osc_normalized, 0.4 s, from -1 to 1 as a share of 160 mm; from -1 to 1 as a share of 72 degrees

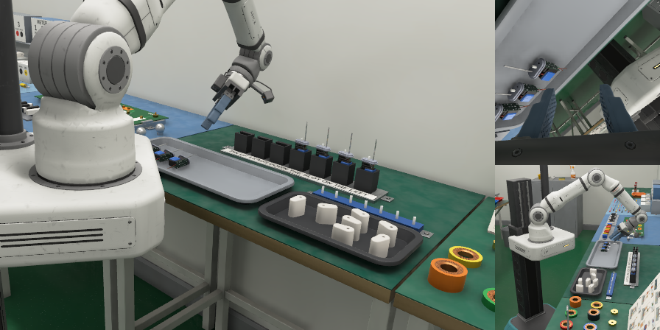R 326 375 915, -60 -46 -66, 9 -86 51, 46. Base. Camera 97 -739 1212, 27 90 -33, 96 -26 7

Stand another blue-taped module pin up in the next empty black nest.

[-0.307, 0.065, -0.309, 0.221, 0.199, 0.257, 0.16, 0.000, 0.000, 0.000]
